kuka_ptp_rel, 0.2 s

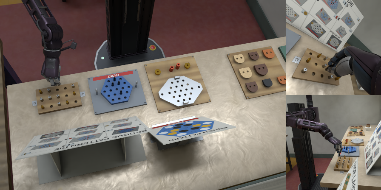R joints 84 100 -105 116 43 -43 61, 394 -459 896, 8 -3 -100, 92 -37 9, 2, tips 13 32 104, 21 47 106, 6 46 105, -8 34 51, -18 33 46. Torso joints 645. Base. Camera 964 -362 1908, -38 20 -90, 29 95 9

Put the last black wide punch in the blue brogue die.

PTP_REL {A1 -0.12, A2 -3.86, A3 1.44, A4 4.12, A5 -1.76, A6 -4.26, A7 3.24}
GRIP(0.4)
SET_thumb({thumb_x 0.1, thumb_y 1.0, thumb_z -0.3})
SET_index({index_x -0.8, index_y -1.2, index_z -1.3})
SET_ring({ring_x 0.0, ring_y -0.1, ring_z -1.0})
SET_little({little_x -0.5, little_y 1.1, little_z -0.9})
